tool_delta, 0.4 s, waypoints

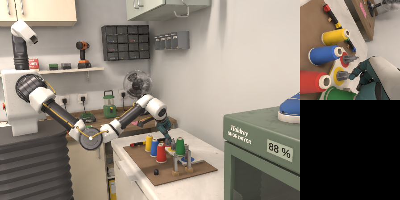R 71 428 1214, 45 89 10, -23 0 97, 36, tips 15 12 124, 15 82 125, 7 43 74, -10 40 66, -22 39 59. Base. Camera 545, -1 19 98, 100 4 0

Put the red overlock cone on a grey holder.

R538494484500502500500t500500500i500500500m500500500r500500499l500500500 B500500500
